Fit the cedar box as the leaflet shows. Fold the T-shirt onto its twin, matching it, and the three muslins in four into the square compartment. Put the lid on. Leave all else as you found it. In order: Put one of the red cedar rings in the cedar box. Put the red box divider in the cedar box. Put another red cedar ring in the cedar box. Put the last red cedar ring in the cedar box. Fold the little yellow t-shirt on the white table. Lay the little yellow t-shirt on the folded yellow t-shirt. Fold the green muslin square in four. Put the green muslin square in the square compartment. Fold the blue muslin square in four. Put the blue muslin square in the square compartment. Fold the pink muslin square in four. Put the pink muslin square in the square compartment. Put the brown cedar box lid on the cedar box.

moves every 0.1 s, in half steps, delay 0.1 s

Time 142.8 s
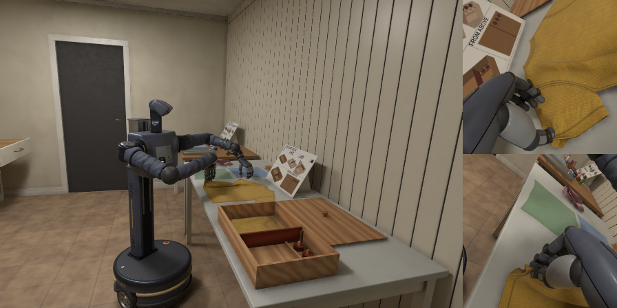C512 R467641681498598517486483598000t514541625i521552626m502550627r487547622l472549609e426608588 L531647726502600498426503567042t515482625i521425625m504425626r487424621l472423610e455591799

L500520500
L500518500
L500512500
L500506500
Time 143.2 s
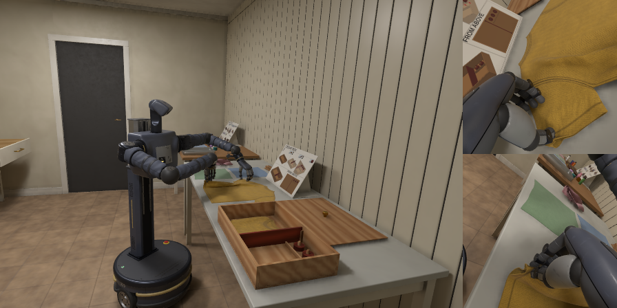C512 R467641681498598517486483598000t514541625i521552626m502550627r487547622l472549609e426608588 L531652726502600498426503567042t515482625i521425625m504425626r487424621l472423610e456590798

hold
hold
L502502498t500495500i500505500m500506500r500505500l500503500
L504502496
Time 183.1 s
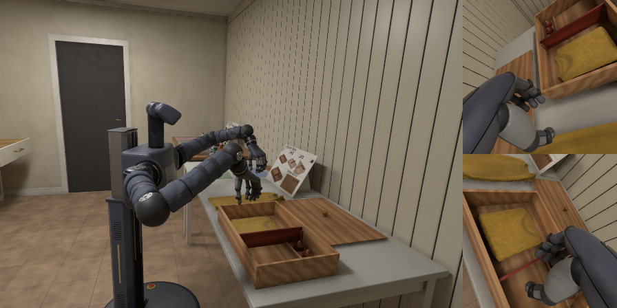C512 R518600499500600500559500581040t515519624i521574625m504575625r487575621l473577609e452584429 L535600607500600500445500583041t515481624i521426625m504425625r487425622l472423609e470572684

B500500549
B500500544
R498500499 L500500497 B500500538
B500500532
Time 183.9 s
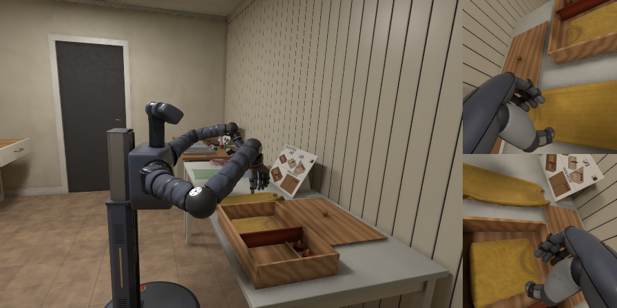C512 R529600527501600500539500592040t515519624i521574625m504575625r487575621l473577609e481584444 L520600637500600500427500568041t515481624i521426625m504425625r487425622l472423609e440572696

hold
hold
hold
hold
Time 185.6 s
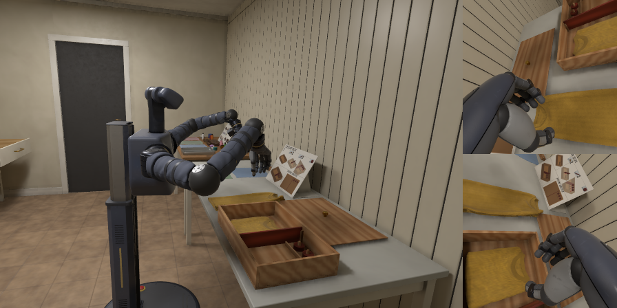C512 R530580528501600500538500593040t515519624i521574625m504575625r487575621l473577609e483566445 L520580637500600500426500567041t515481624i521426625m504425625r487425622l472423609e439554696

R500466500e500466500 L500464500e500466500
R499466499e500466500 L500466500e500466500
R499466499e500466500 L500468500e500466500
R500464500e500466500 L500466500e500466500
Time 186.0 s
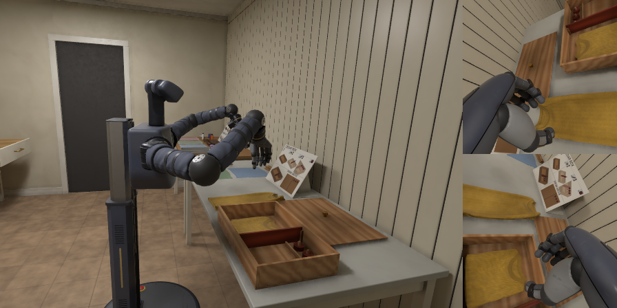C512 R529573528501600500538500593040t515519624i521574625m504575625r487575621l473577609e483558445 L520573637500600500426500567041t515481624i521426625m504425625r487425622l472423609e439546696

R500468500e500466500 L500468500e500468500
R500468500e500468500 L500468500e500468500
R500470500e500468500 L500470500e499468501
R500478500e497470497 L499478499e497468503
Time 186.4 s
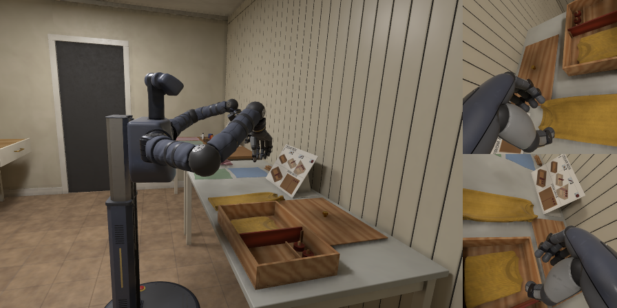C512 R530564528501600500538500593040t515519624i521574625m504575625r487575621l473577609e483549445 L520565637500600500426500567041t515481624i521426625m504425625r487425622l472423609e439537696

L499490499
hold
hold
L501498501
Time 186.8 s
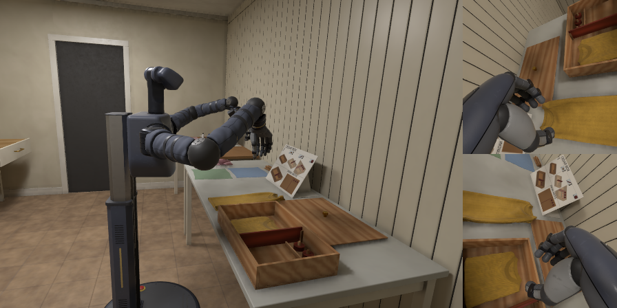C512 R529563527500600500538500593040t515519624i521574625m504575625r487575621l473577609e482547445 L520563637500600500426500567041t515481624i521426625m504425625r487425622l472423609e439535697

hold
E498500
E481506
E451515
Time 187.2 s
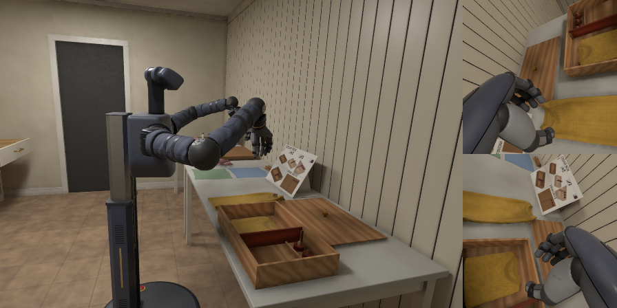C512 R529563528501600500538500593040t515519624i521574625m504575625r487575621l473577609e482547445 L520563637500600500426500567041t515481624i521426625m504425625r487425622l472423609e439535697

E420525
E401530
E401530
E422524
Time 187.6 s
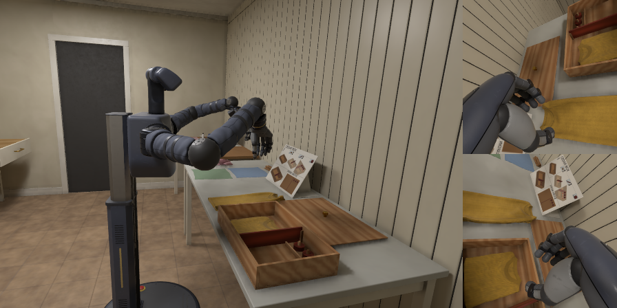C512 R530563528501600500538500593040t515519624i521574625m504575625r487575621l473577609e482547445 L520563637500600500426500567041t515481624i521426625m504425625r487425622l472423609e439535697

hold
hold
hold
hold
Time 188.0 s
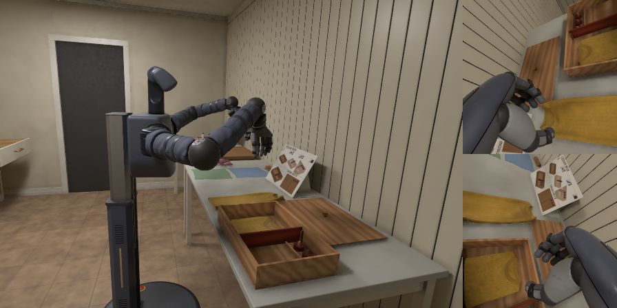C512 R530563528501600500538500593040t515519624i521574625m504575625r487575621l473577609e482547445 L520563637500600500426500567041t515481624i521426625m504425625r487425622l472423609e439535697

hold
hold
hold
R500512516502496500500 L500514502498504500500
R502528533502492500500 L501532504498508500500
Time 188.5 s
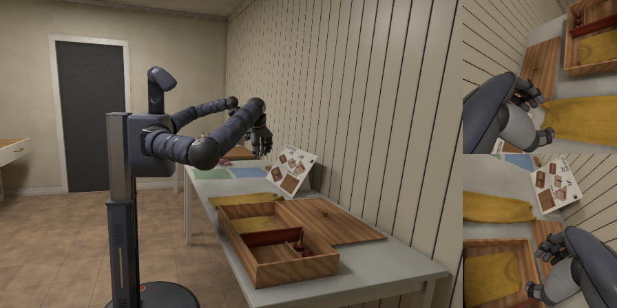C512 R530564529500600501537499593040t515519624i521574625m504575625r487575621l473577609e483548445 L520564637501600500427500568041t515481624i521426625m504425625r487425622l472423609e439535697

R506544553504486499500 L502552509497512497500
R506554569506482499500 L503564513495514497500
R507560574506482499500 L503570513495516497500
R507560574506482499500 L501570513495516497500
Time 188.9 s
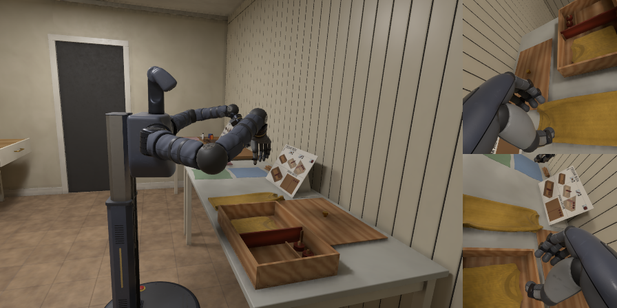C512 R531573541500600504527496596040t515519624i521574625m504575625r487575621l473577609e488551450 L520575639502600497433504574041t515481624i521426625m504425625r487425622l472423609e437540698

R505560573506482499500e534524541 L502570511495516497500
R506560571506482499500 L502568511495516497500e495520503
R506558571508482500500 L502568511495516497500e495518503
R505560573508480500500 L502570511495516497500e502520500
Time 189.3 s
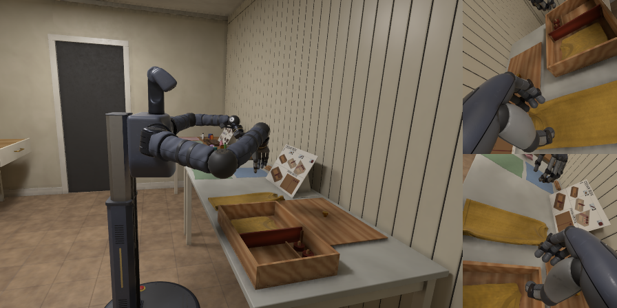C512 R532587557499600508513492599040t515519624i521574625m504575625r487575621l473577609e496557459 L521590642504600493443508582041t515481624i521426625m504425625r487425622l472423609e436545699

R507560574506480499500 L502572511495516497500
R507560574506482499500 L504568511495516497500
R505560573507482497500 L502568511495516497500
R506560571507482497500 L502568511495516497500
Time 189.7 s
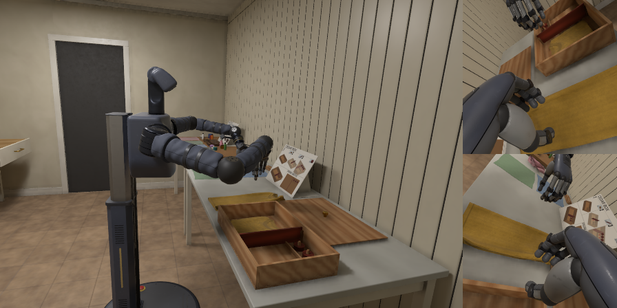C512 R534600574498599513498487599040t515519624i521574625m504575625r487575621l473577609e502566472 L521606644505599488454513588041t515481624i521426625m504425625r487425622l472423609e437550699

R508558572508482500500 L502568511495516497500
R508558572508482500500 L502568511495516497500
R506560571506482499500 L503564507497514497500e518522492
R504560569506482499500 L503560505497510497500e516520492
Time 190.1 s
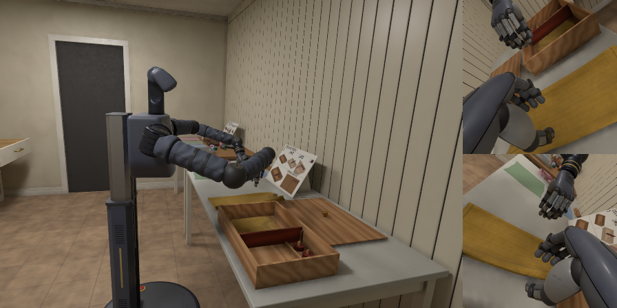C512 R536615592495598518482481597040t515519624i521574625m504575625r487575621l473577609e506577493 L522623646505598483466518592041t515481624i521426625m504425625r487425622l472423609e441558697

R502560560504486499500 L502554500499506498500e516520492
R501560548504490499500 L500550498
R500558535502494499500 L501546496500502500500
R498554524502498499500 L501542494
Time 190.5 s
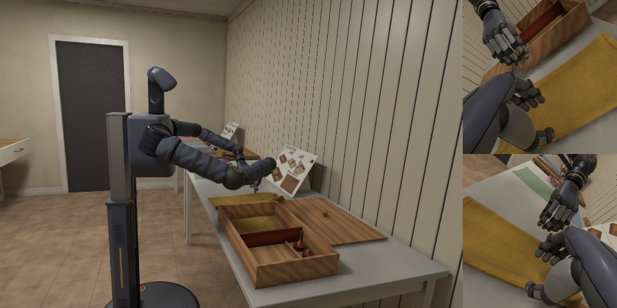C512 R536627603493598521474478594040t515519624i521574625m504575625r487575621l473577609e505583504 L522634646506598482469519593041t515481624i521426625m504425625r487425622l472423609e444562696

R498552516 L502540492
R497550512 L501540494
R497548512e492514519 L501536496
R498546510 L499532498
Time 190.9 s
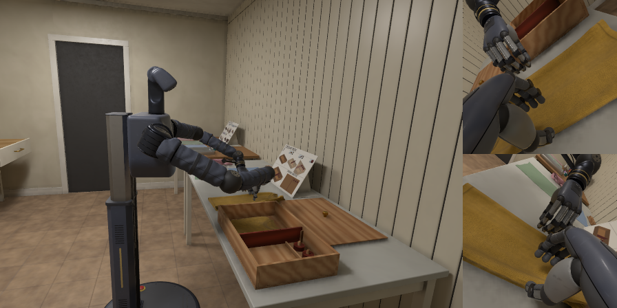C512 R535640607494597522474478594040t515519624i521574625m504575625r487575621l473577609e502589512 L523644645506598481470519593041t515481624i521426625m504425625r487425622l472423609e447567693

R499540506 L499526498
R497534503 L500524498
R500528500 L500522498
R500526500 L500520500
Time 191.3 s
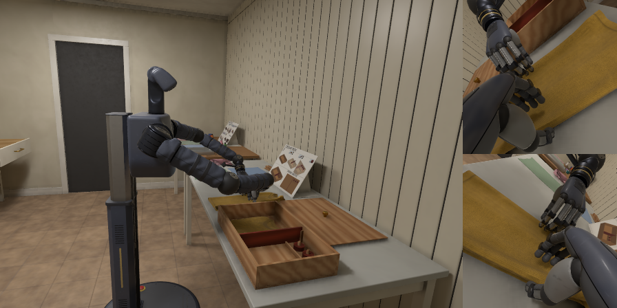C512 R535648608494597521474478594040t515519624i521574625m504575625r487575621l473577609e501591514 L523649644505598481470519593041t515481624i521426625m504425625r487425622l472423609e448570692

R500518500 L500514500e505504497
R500512500 L500510500e507500497
L500506500
Lt500500501
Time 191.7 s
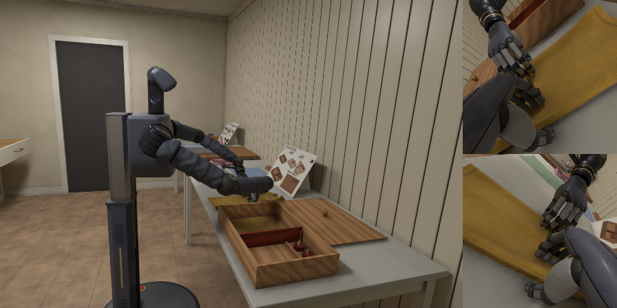C512 R535651608494597522474478594040t515519624i521574625m504575625r487575621l473577609e499593516 L523651645506598482470519593041t515481624i521426625m504425625r487425622l472423609e449571692

R500506500
hold
R500504500t500503500i500497500m500496500r500496500l500496500 Lt499496500i500503500m500504500r500504500l500504500
R500504502498498500500t501504500i500496500m500495500l500495500 L499506498500500500500t500495500i500504500m500505500r500505500l500505500
R499502506i500496500m500495500r500495500l500495500 L501504496i500504500m500505500r500505500l500505500
R498502508502500500500t500503500i500496500m500495500r500496500l500495500 L501504494t500495500i500504500m500505500r500505500l500505500
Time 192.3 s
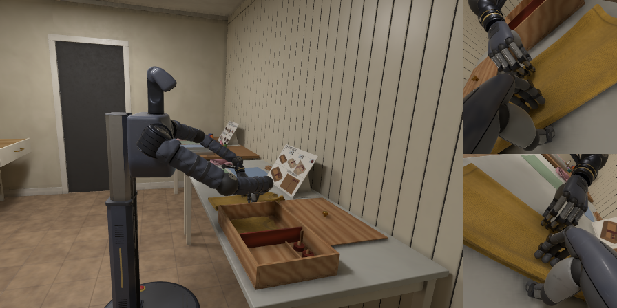C512 R535651608494598521473479594035t515521624i521572625m504571625r487572621l473573609e500593516 L523651645506598482469519593036t515479624i521428625m504428625r487428622l472427609e449570692

R499500506506500501500t500503500i500496500m500495500r500496500l500495500 L502502492496500499500t500495500i500504500m500505500r500505500l500505500
R499500504508500502500i500496500m500495500r500496500l500495500 L502502492492500498500i500504500m500505500r500505500l500505500
R499502504509500504500t500503500i500496500m500495500r500496500l500495500 L501502494490500498500t500495500i500504500m500505500r500505500l500505500
R499502504511500505500t500503500i500496500m500495500r500496500l500495500 L501504494491502496500t500495500i500504500m500505500r500505500l500506500
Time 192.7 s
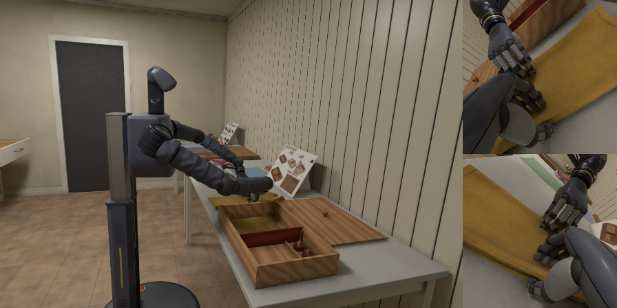C512 R535651609494597524473476593026t515524624i521567625m504565625r487567621l472567609e499594517 L523651643506598480469521593025t515474625i521433625m504435625r487435622l472433609e449571691

R499502504512500503500t500503500i500496500m500495500r500496500l500495500 L501504496491500496500t500495500i500504500m500505500r500505500l501506500
R499502506510500502500t500503500i500496500m500495500r500496500l500495500 L501504494490500498500t500495500i500504500m500505500r500505500l501506500
R499502506508500502500t500503500i500496500m500495500r500496500l500495500 L499502494490500498500t500495500i500504500m500505500r500505500l500506500e493522496
R499500506t500503501i500496500m500495500r500496500l500495500 L501502494t500495500i500504500m500505500r500505500l500505500e488520497
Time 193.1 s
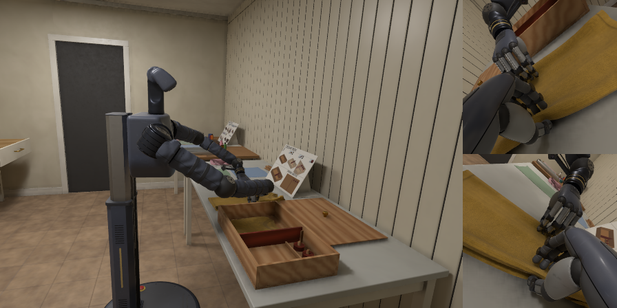C512 R534651611491594532474467591016t515528624i521561625m504558625r487562621l472560609e497597518 L524651642509596472471529591013t515468624i521439625m504441625r487442622l473441609e448575691

R499500506t500503501i500496500m500495500r500496500l500495500 L501500496498500500500t500495500i500504500m500505500r500505500l500505500e494510499
Rt500504500i500496500m500495500r500496500l500495500 Lt499496500i500504500m500505500r500505500l500506500e500508498
R500498502t500506500i500495500m500495500r500495500l500495500 L501500496t500495500i500504500m500506500r500505500l500506500
Rt500506500i500495500m500495500r500495500l500495500 Lt500494499i500505500m500506499r500506500
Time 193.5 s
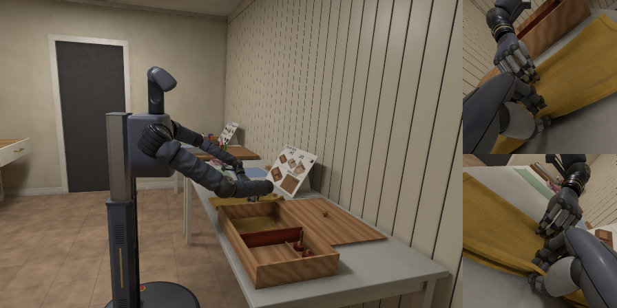C512 R534651612491594533474466590007t515532624i521556625m504552626r487557621l472554609e497597518 L524651641509595471471531591004t515464625i521443625m504446626r487448622l472448610e447577690

Rt500505500i500495500m500495500r500495500 Lt500492499i500506500m500507499
Rt500506499i500494499r500495500 Lt500496499i500507500
Rt500508500i500494499r500495500l501499500 Li500508499m500503499
Rt501510497m501495497r500496500 Lt501488496m500505497
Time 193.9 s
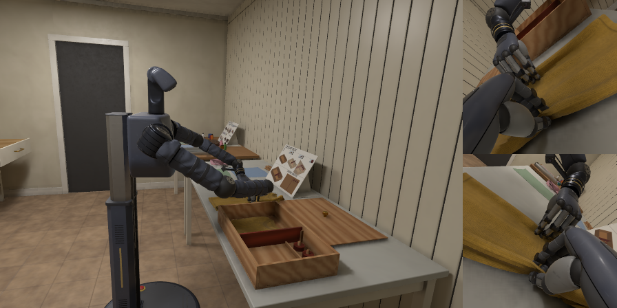C512 R534650612491594533474466590001t515535625i521552626m503550627r487550622l472550609e497597518 L524651641509595471471531591002t515464626i521446627m504449627r487453622l472451609e447577690

Rt502525490i499487495m501491495 Lt502472490i498514494m501509495
Rt504538481i497479490m502487493 Lt505460481i497520491m501512493
Rt505542478i497477489m502486492 Lt505457477i498523489m502514492
Rt505540479m503488493
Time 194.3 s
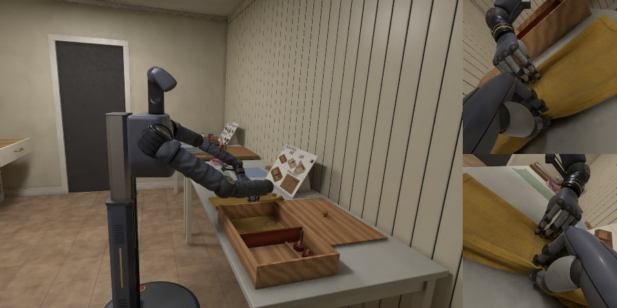C512 R534650612491594533474466590000t516538625i523552626m502547626r487547622l473549609e497597518 L524651641509595471471531591000t515462626i522447626m502450626r487453622l472451609e447577690

R500502500 Lm504513493
Lt506458478
R500498500 L500498500
R500490500 L500492502
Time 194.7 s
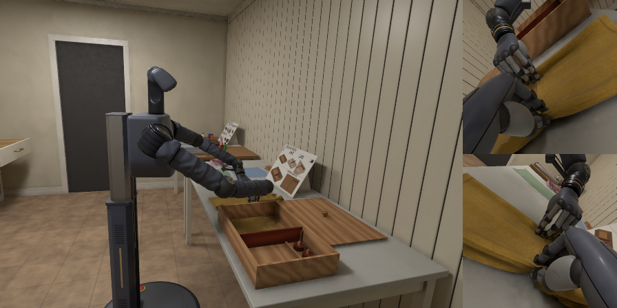C512 R534651612491594533474466590000t515539625i521553626m503548626r487547622l473549609e497597518 L524651641509595471471531591000t514462625i520447626m501450626r487453622l472451609e447577691

R500482498 L500482502498500500500m504514493
R500474498 L500474502i498525488
R501470496 L500470502
R499470496 L500470502498500500500
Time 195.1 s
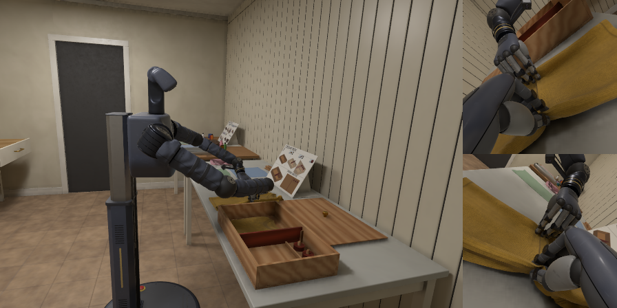C512 R534646612491594533474466590000t515539625i521553626m503548626r487547622l473549609e498595516 L524647641510595470471532590000t516461625i522446627m503451626r487453622l472451609e446575692

R499470496e512484484 L499470504
R500470498 L499468504498500500500
R500468498 L501468504498500500500
R499468496 L499468504498500500500
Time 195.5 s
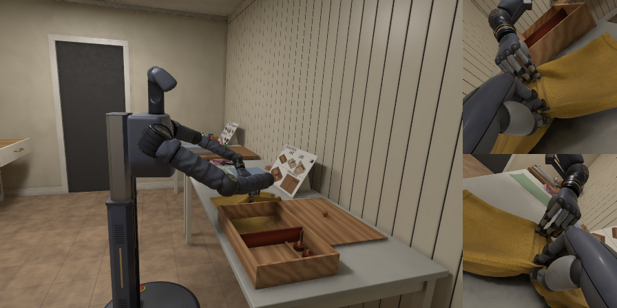C512 R534640611491594533474466590000t515539625i521553626m503548626r487547622l473549609e500592512 L524640642510594468471533590000t516460625i522446627m503452626r487453622l472451609e444572693

R501466496 L500466502
R500462498 L500462502
R500460498 L500460502
R500458498 L500458502
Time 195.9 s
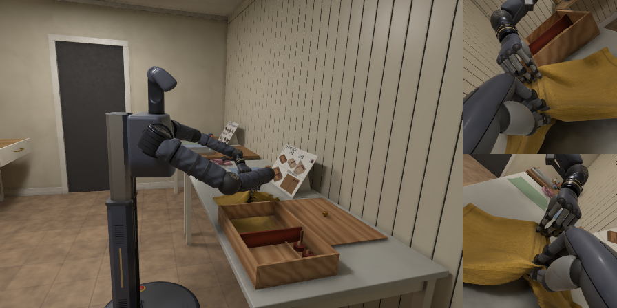C512 R534633611491594533474466590000t515539625i521553626m503548626r487547622l473549609e502590511 L524633642510594468471534590000t516460625i522446627m503452626r487453622l472451609e443570695

R500456498 L500456502
R499458498 L500458500500502500500
R499458498e511476488 L500458500
R500458498 L500456502
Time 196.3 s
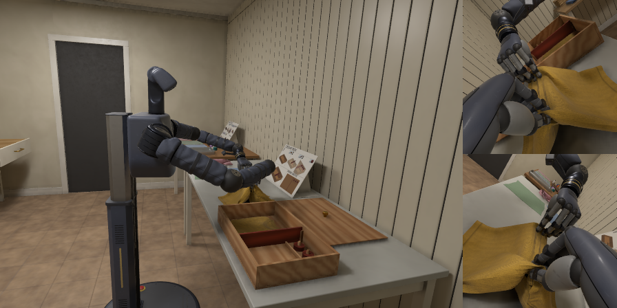C512 R534623610491594533474466590000t515539625i521553626m503549626r487547622l473549609e503587509 L524624642510594468472534590000t516460625i522446627m503452626r487453622l472451609e441567696

R500458498 L500456502e497478505
R498456500 L498456500
R500456500 L498458500
R500456498 L500458502500502500500
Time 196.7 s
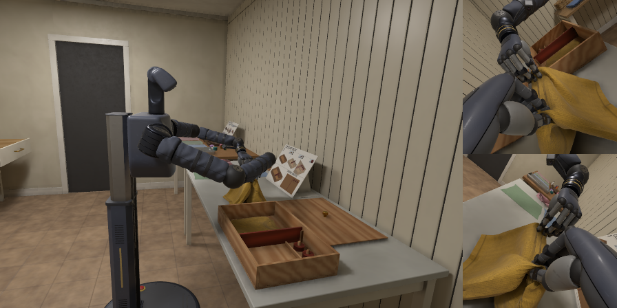C512 R534614610491594533474466590000t515539625i521553626m503549626r487547622l473549609e506582507 L524614642510594468472534590000t516460625i522446627m503452626r487453622l472451609e440563697

R499462498 L500462500
R500472498 L500472500
R500484500 L500484500
L500492500
